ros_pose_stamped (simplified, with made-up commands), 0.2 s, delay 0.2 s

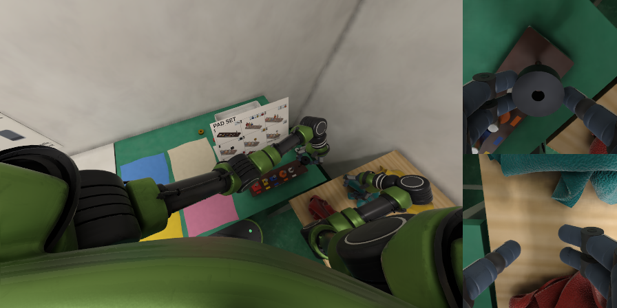R 371 -530 883, 0 0 -100, -78 -62 0, 34, tips 0 -26 145, 12 25 146, -12 25 146. L 485 -320 912, 0 -1 -100, -42 -91 0, 37, tips 0 27 145, 12 -28 147, -12 -27 146. Base. Head 8 62. Camera 98 5 1615, 46 7 -88, 14 -99 0
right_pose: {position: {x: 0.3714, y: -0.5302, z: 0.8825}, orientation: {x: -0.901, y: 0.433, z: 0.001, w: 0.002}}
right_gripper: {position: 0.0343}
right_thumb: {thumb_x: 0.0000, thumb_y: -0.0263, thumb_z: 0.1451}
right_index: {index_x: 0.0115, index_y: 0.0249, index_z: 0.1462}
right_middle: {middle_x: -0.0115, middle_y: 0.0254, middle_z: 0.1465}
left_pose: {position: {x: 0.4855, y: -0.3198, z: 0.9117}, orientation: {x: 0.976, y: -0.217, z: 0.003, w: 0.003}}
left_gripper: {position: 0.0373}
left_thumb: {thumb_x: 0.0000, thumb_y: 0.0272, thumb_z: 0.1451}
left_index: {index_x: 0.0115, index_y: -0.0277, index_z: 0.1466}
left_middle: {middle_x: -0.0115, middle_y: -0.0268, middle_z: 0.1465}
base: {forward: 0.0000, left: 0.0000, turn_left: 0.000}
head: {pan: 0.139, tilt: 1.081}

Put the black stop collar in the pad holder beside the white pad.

right_pose: {position: {x: 0.3713, y: -0.5300, z: 0.8821}, orientation: {x: -0.901, y: 0.433, z: 0.001, w: 0.002}}
right_gripper: {position: 0.0345}
right_thumb: {thumb_x: 0.0000, thumb_y: -0.0263, thumb_z: 0.1450}
right_index: {index_x: 0.0115, index_y: 0.0258, index_z: 0.1465}
right_middle: {middle_x: -0.0115, middle_y: 0.0254, middle_z: 0.1462}
left_pose: {position: {x: 0.4865, y: -0.3198, z: 0.9072}, orientation: {x: 0.980, y: -0.199, z: 0.004, w: -0.003}}
left_gripper: {position: 0.0227}
left_thumb: {thumb_x: 0.0000, thumb_y: 0.0131, thumb_z: 0.1411}
left_index: {index_x: 0.0115, index_y: -0.0154, index_z: 0.1437}
left_middle: {middle_x: -0.0115, middle_y: -0.0154, middle_z: 0.1435}
base: {forward: -0.0002, left: 0.0001, turn_left: 0.000}
